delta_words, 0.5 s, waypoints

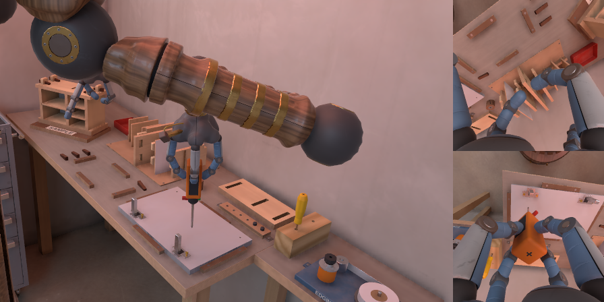R -34 543 1036, 3 100 5, -7 -5 100, 34, tips 0 -26 177, 27 1 178, 0 28 178, -27 1 178. L -419 530 1525, 8 95 30, -84 -10 54, 18, tips 0 19 163, 146 0 158, 0 -19 163, -145 0 159. Base. Camera 822, 4 41 91, 99 -10 0

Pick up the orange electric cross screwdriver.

R left 2 down 20 near 17 tipnear 1 cw 31 tipleft 2 close 14t502540470i447502454m499442445r558499446 L right 0 open 1t500500500i500500500m500500500r498500499 B500500500
